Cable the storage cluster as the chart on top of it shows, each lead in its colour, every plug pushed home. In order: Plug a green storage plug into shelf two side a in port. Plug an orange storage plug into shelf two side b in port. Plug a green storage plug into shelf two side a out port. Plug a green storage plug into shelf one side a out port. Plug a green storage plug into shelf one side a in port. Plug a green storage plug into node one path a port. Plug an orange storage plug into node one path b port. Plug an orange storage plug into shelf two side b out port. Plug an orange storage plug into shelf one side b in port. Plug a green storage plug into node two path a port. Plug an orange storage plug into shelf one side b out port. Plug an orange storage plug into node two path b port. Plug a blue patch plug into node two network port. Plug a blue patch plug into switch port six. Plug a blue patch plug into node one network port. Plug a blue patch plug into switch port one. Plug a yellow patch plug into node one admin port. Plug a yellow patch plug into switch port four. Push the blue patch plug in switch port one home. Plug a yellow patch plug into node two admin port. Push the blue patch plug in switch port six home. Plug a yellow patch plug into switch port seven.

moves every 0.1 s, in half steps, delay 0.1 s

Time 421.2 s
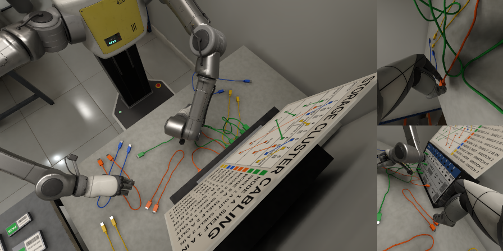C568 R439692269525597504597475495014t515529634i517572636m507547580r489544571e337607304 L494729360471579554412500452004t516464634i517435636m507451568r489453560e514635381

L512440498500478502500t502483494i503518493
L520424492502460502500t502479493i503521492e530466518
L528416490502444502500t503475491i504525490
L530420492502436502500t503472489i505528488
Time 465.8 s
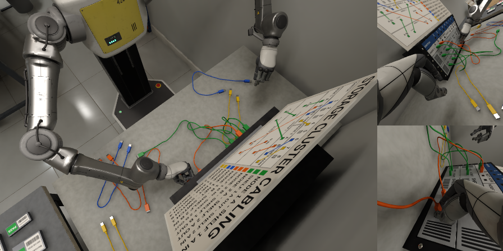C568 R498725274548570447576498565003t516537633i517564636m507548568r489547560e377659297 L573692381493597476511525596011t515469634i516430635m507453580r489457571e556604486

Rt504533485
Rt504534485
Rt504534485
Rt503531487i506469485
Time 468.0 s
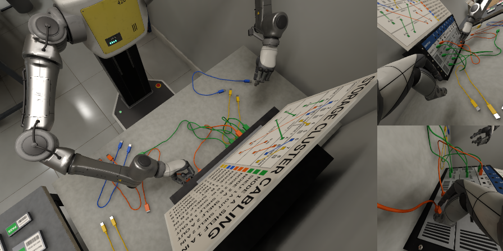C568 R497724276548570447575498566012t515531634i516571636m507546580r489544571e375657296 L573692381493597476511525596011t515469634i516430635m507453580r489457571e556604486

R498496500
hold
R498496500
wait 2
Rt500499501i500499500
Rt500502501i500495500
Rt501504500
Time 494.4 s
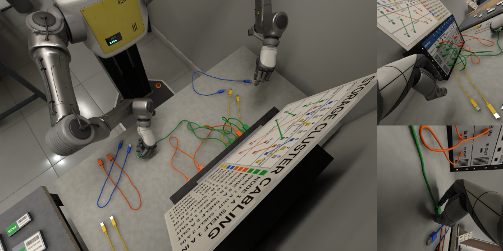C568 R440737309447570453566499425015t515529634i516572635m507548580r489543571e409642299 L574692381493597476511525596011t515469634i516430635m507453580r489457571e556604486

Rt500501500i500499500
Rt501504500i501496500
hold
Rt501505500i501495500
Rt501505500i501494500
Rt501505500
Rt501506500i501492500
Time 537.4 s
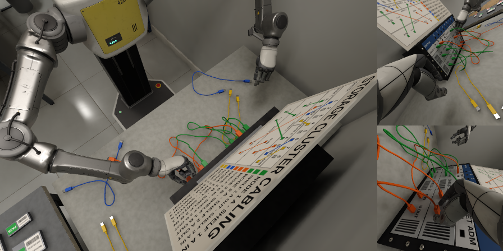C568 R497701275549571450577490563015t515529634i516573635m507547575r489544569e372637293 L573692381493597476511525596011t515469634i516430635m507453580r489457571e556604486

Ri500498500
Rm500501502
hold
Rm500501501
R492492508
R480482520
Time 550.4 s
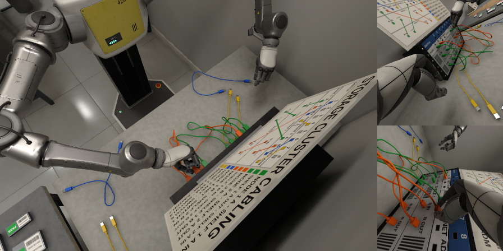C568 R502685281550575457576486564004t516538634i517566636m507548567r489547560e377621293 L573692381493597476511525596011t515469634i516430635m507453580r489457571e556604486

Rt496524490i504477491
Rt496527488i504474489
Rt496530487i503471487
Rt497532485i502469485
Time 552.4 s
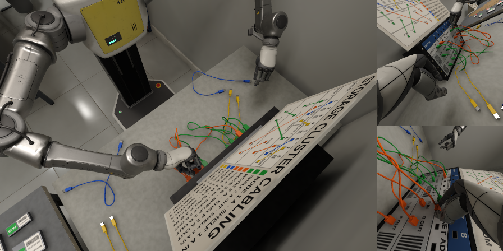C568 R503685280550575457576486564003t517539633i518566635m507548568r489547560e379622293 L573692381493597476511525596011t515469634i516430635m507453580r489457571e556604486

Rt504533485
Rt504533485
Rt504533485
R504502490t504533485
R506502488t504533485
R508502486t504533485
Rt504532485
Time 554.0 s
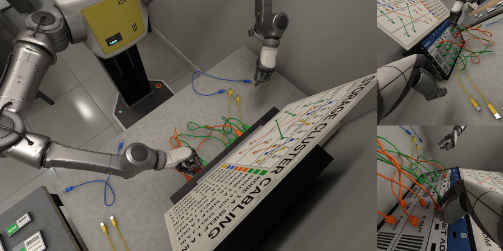C568 R503685280550575457576486564003t517538633i517566635m507548568r489547560e378621293 L574692381493597476511525596011t515469634i516430635m507453580r489457571e556604486

Rt504533485
Rt502522492i503477491
Rt501505499i501494499
Rt500500499i501500500
Rt500500499i501501500
Rt500500499
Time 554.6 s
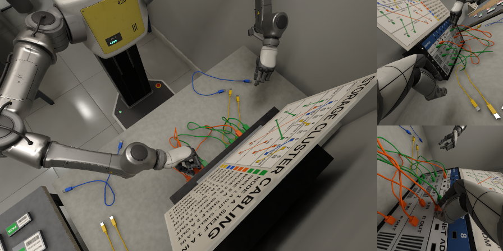C568 R503685280550575457576486564005t516537634i517567636m507548568r489547560e378621293 L574692381493597476511525596011t515469634i516430635m507453580r489457571e556604486

Rt500499500i500500499
Rt500497500i500502499
hold
R494494504
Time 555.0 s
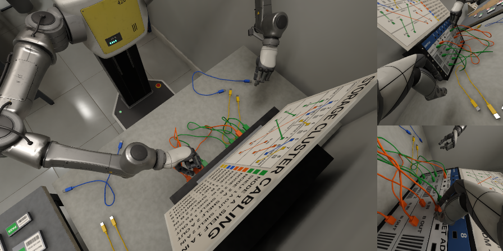C568 R503685280550575457576486563008t516535633i517570635m507548568r489547560e378621293 L573692381493597476511525596011t515469634i516430635m507453580r489457571e556604486

R484484514t499498500i499500500m500499504r500499503
R472474524m500499506r500499506
R458468531500502500500m500500507r500499506
R444474529498508500500t500499501m500500504r500499506
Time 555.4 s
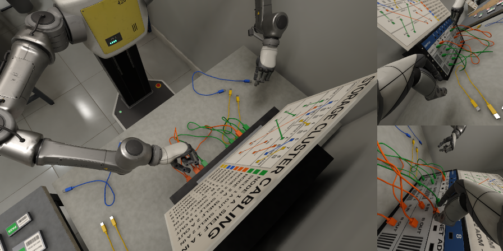C568 R499681284550575456576486563010t516533633i516571635m507547572r489545564e375618294 L573692381493597476511525596011t515469634i516430635m507453580r489457571e556604486

R426496517496522500500t500499501r500499505
R412518503496534500500m500500502r500498504e446476511
R398534493496542500500m500501504e448478513
R390540490494548500500r500499501e452488513
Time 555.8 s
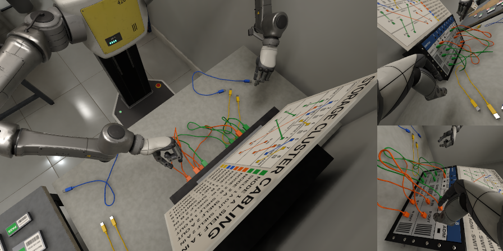C568 R482682286541573446587487548011t515532634i516571635m507547575r489544570e363611296 L573692381493597476511525596011t515469634i516430635m507453580r489457571e556604486

R388542490492550502500m500500502r500500501e452502509
R386544488492552504500m499500502e462510507
R386546488492552504500e470516504
R388546488494552504500m500500502e476522502
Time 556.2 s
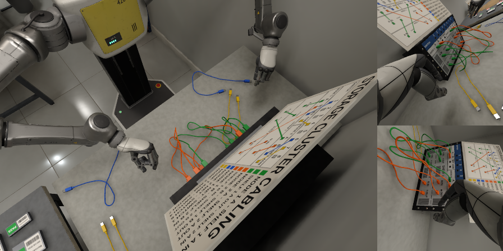C568 R457691283517570431599489513011t515531634i516570635m507548579r489543571e351610298 L573692381493597476511525596011t515469634i516430635m507453580r489457571e556603486

R388544486494552506500m500499501e480522500
R388544486494550506500e476540502
R388546486494550508500e478550502
R388546484494552508500e486538498
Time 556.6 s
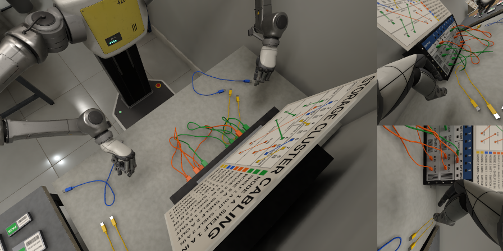C568 R431700280488568428597492476011t515531634i516570635m507547580r489543571e344616299 L573692381493597476511525596011t515469634i516430635m507453580r489457571e556604486

R388546482494552508500e494532498
R390546484496552508500e496528498
R390546484496552508500e492528498
R388546482496550510500e494528500
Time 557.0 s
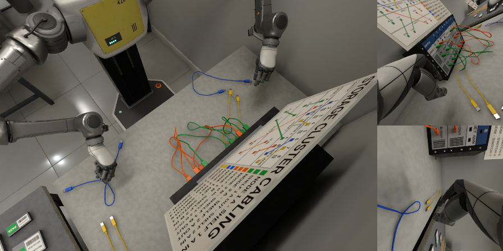C568 R406710276458565436581495442011t515531634i517570635m507547580r489543571e340623300 L573692381493597476511525596011t515469634i516430635m507453580r489457571e556604486

R386546480498550510500e492522502
R390544480500550508500e494522504
R400540481500546508500e494516502
R416534485500538508500
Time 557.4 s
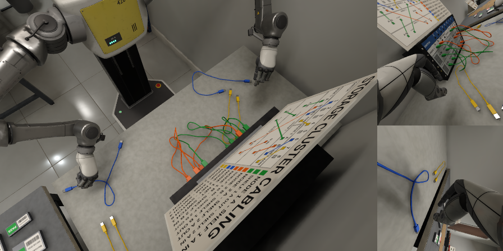C568 R379720272433561458552499415011t515531634i517570635m507547580r489543571e336628301 L573692381493597476511525596011t515469634i516430635m507453580r489457571e556604486

R438524489500528506500
R460514493500518504500
R482508498
R496502500500502500500
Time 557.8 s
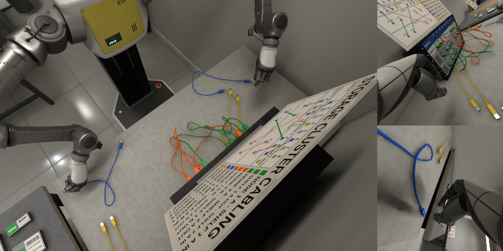C568 R369724271425558468540500408011t515531634i517570635m507547580r489543571e335629302 L573692381493597476511525596011t515469634i516430635m507453580r489457571e556604486

hold
hold
R488514498t500498500i500502501
R476532492500502500500
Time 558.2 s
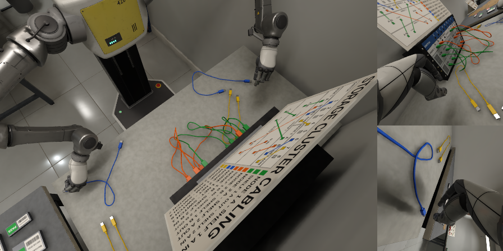C568 R368725271425558468539500408011t515531634i517570635m507547580r489543571e335630302 L573692381493597476511525596011t515469634i516430635m507453580r489457571e556604486

R468544490
R466550490500502500500t500499500
R478546494e516526494
R492534498
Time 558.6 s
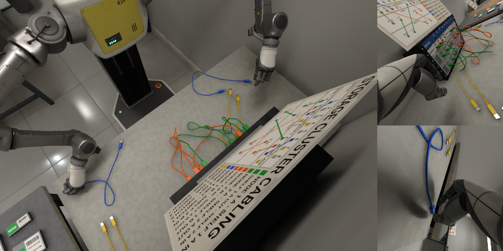C568 R362734269425558469538500407014t515530634i517572636m507547580r489543571e335634302 L573692381493597476511525596011t515469634i516430635m507453580r489457571e556604486

R498516500
hold
R498502502
Ri500500499
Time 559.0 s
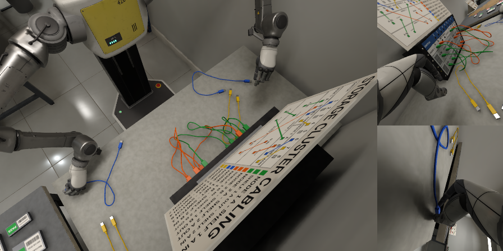C568 R362737268425558469538500408014t515529634i516572636m507547580r489543571e337636301 L573692381493597476511525596011t515469634i516430635m507453580r489457571e556604486

Rt500502500i500497500
Rt501505500i501494500
Ri501495500
Rt501505500i501493500
Rt501506500i501492499
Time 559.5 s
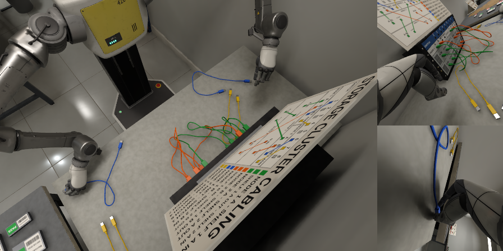C568 R362737268425558469538500408011t515532635i516571636m507547580r489543571e337636301 L573692381493597476511525596011t515469634i516430635m507453580r489457571e556604486

Ri501491499
Rt501507500i501490499
Rt501508499i501491499
Rt501508499i501491499
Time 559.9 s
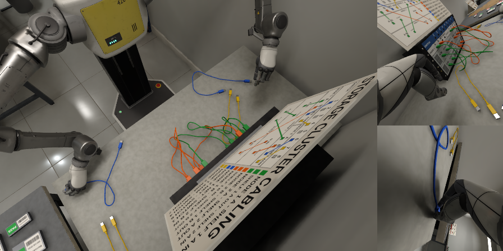C568 R362737268425558469538500408006t516534636i516566637m507547580r489543571e337636301 L573692381493597476511525596011t515469634i516430635m507453580r489457571e556604486

Rt502509499i502490499
Rt501505498i501492498
Rt502515495i503484494m500500499r500500498
Rt503525490i505475489m500500496r500500497
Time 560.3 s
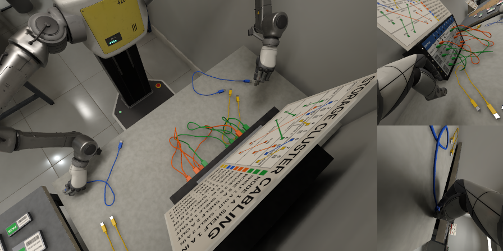C568 R362737268425558469538500408002t516537635i517563637m507547580r489543571e337636301 L573692381493597476511525596011t515469634i516430635m507453580r489457571e556604486

Rt503530487i506469485r500500497
R496502504t503529488m500500496r500500497
R498490504t503529488i506470486m500500497r500500497
R498478502t503528489m500500497r500500497
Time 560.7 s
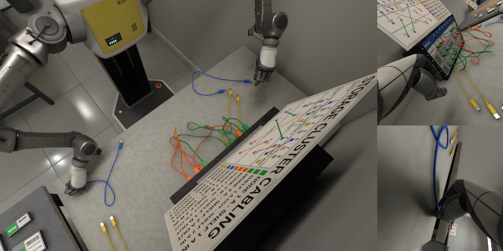C568 R362737268425558469538500408000t517539635i517562636m507547576r489543568e337636301 L573692381493597476511525596011t515469634i516430635m507453580r489457571e556604486

R498470502t503525490i505473488m500500497r500500497
R498472502t501517494i503481493m500500497r500501497
R500482502t501514496i503484495m500500497r500501497
Rt501514496m500500497r500501497
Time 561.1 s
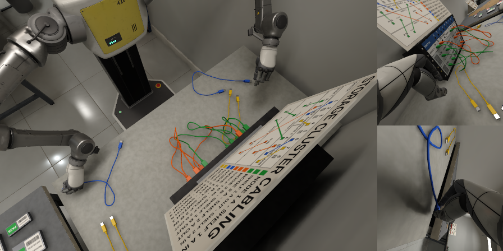C568 R362731269425558469538500408001t516538635i517562637m507547572r489544563e334632302 L573692381493597476511525596011t515469634i516430635m507453580r489457571e556604486

Rt501514495i503484494m500500497
Rt501515495m500501497r500501498
R498494502t502518494i502483493
R500478502t502519494i502482493r500502499
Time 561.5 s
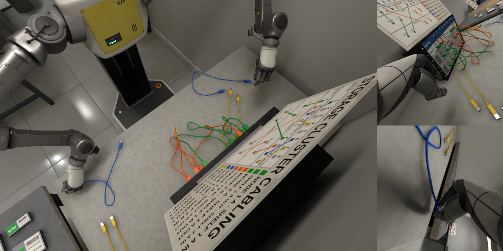C568 R362731268425558469538500408002t516537635i518562636m507548569r489545561e334632302 L573692381493597476511525596011t515469634i516430635m507453580r489457571e556604486

R504464502498498500500t502519494
R524460506498490500500t502520494i503481493
R548460511500478500500t502519494e508482498
R576462517500466500500t502519494e514490494
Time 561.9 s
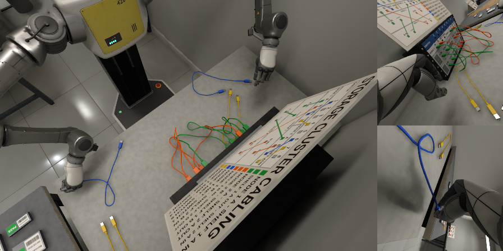C568 R366724269427558465543500410002t516538635i517562636m507548568r489547560e332629303 L573692381493597476511525596011t515469634i516430635m507453580r489457571e556604486

R598462523500456500500t502519494e510506496
R608462524500450500500t502521493i504479492e514504494
R610460524500448500500t503524491i505475490
R612458522500448500500t503527489i505472487
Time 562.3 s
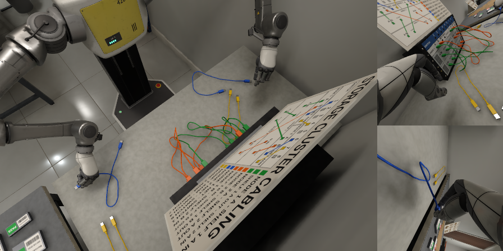C568 R388716272442558443570500429001t516538635i518562636m507548568r489547560e334628302 L573692381493597476511525596011t515469634i516430635m507453580r489457571e556604486

R612458522500446500500t504530487i506469485
R612460522500446500500t504534485i507466483e522480490
R612460522500446500500t505536482i507463480e526476490
R612458520500446498500t505536482e524474492
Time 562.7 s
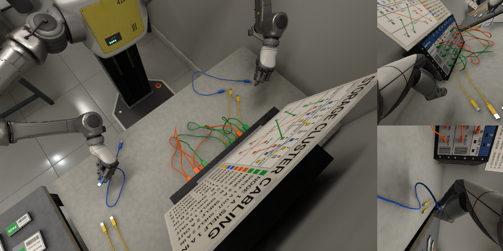C568 R417706277472558423594501466000t516538635i517562636m507548568r489547560e340624300 L573692381493597476511525596011t515469634i516430635m507453580r489457571e556604486

R612458520500446498500t505536482e524478494
R612458520500446500500t504536483e528478494
R610460518500446500500t504536483e530476494
R610458516502446498500t504536483e532474494
